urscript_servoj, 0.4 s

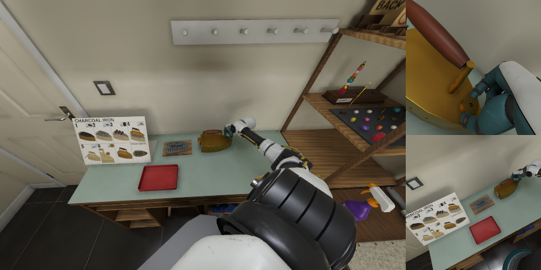R joints 0 53 74 57 -43 7, 421 -598 89, 4 11 -99, 95 -32 0, 12, tips 15 28 124, 15 65 125, 7 45 63, -10 42 56, -22 42 51. Torso joints 458. Base. Camera 51 -60 761, 53 -46 -72, -66 -75 0
servoj([0.0009, 0.9306, 1.2953, 0.9897, -0.7539, 0.1261])
rq_move(224)
set_thumb([0.015, 0.028, 0.124])
set_index([0.015, 0.065, 0.125])
set_middle([0.007, 0.045, 0.063])
set_ring([-0.010, 0.042, 0.056])
set_little([-0.022, 0.042, 0.051])
set_torso([0.458])
set_base([0.000, 0.000, 0.0000])

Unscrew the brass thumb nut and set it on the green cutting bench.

servoj([0.3074, 0.9097, 0.9388, 1.3884, -1.0575, -0.8571])
rq_move(255)
set_thumb([0.017, 0.045, 0.119])
set_index([0.018, 0.048, 0.120])
set_middle([0.007, 0.044, 0.063])
set_ring([-0.011, 0.043, 0.056])
set_little([-0.021, 0.041, 0.051])
set_base([0.000, 0.000, -0.0001])
